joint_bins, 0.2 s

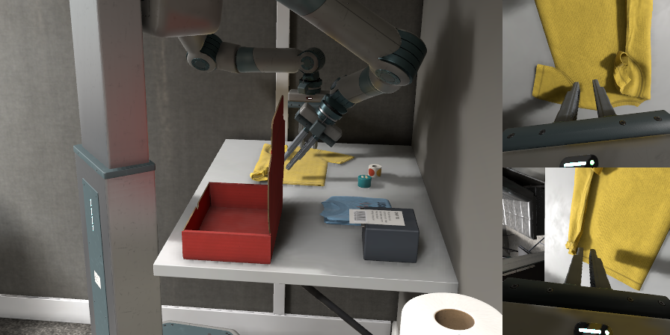R joints 55 26 -100 92 95 -58 5, 375 -11 50, -48 37 -80, 63 -49 -61, 13. L joints 35 22 -59 91 39 -93 -79, 544 118 43, 1 2 -100, -74 68 0, 28. Torso joints 901. Base. Camera -585 -1430 634, 48 81 -33, 86 -51 0

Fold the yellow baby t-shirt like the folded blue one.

137 130 121 141 107 127 152 79 133 126 126 126 131 131 116 80 128 128 128 128
